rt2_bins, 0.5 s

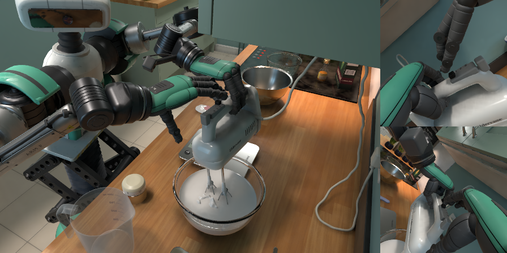R 495 -201 300, 42 40 -81, 42 71 57, 96, tips 15 -13 123, 21 106 124, 4 106 126, -13 107 122, -28 104 102. L 557 -120 275, 51 -17 -84, -80 25 -54, 0, tips 14 -39 121, 23 -54 122, 5 -50 123, -10 -44 56, -22 -42 51. Base. Camera 631 -658 632, -25 76 -61, 95 31 0

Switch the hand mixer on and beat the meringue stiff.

0 132 133 115 129 127 127 0 128 128 128 128 128 128 128 128 128 128 128 128 128 128 128 128 128 128 128 128 128 255 128 128 128 128 128 128 128 128 128 128 128 128 128 128 128 128 128 128
